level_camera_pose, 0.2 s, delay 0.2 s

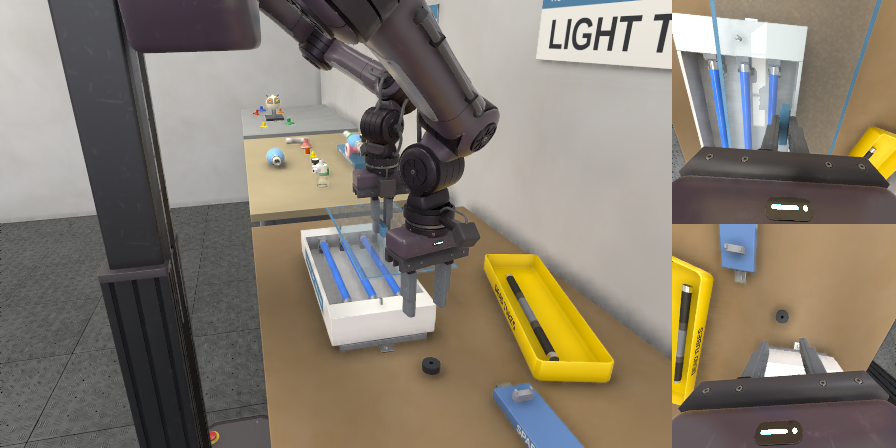R 121 372 599, 0 100 1, -91 1 -42, 44. L 84 374 906, 0 100 1, 98 0 19, 12. Base. Camera 483, -1 38 93, 100 3 0
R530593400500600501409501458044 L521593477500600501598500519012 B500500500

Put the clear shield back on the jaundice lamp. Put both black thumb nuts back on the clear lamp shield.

R533604395500600500413500450044 L509594460500600500598500519000
